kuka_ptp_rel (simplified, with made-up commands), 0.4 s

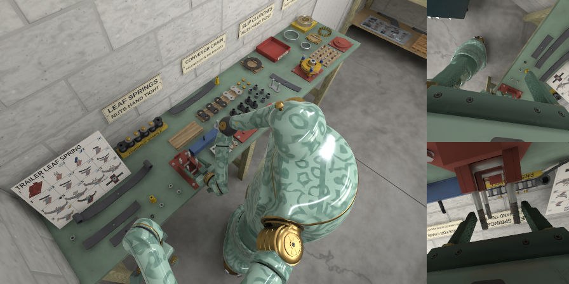R joints 60 7 -125 85 62 -148 19, 442 -129 93, 83 -49 -26, 51 86 0, 84. L joints 122 69 -101 115 -117 125 -102, 381 336 428, 0 -1 -100, 97 -26 0, 110. Torso joints 433. Base. Camera 189 413 1268, 13 -51 -85, -97 -26 0

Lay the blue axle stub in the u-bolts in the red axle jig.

R: PTP_REL {A1 9.42, A2 1.96, A3 7.84, A4 9.54, A5 33.75, A6 -13.37, A7 15.87}
R: GRIP(54.2)
L: PTP_REL {A1 0.05, A2 -0.01, A3 0.01, A4 -0.03, A5 0.00, A6 0.06, A7 -0.05}
